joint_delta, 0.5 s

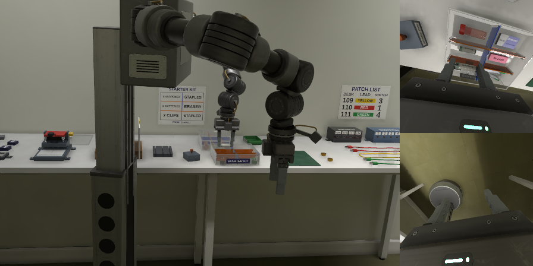R joints 88 57 -108 111 -72 -8 -44, 441 -390 1033, 0 0 -100, 12 -99 0, 81. L joints 64 67 -120 116 -42 -30 52, 275 425 881, 0 0 -100, 97 24 0, 50. Torso joints 925. Base. Camera 334 -1395 1431, -9 96 -27, 99 11 4

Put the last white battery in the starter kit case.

R500500500501500500500500 L453470501443554505468494 B500500500
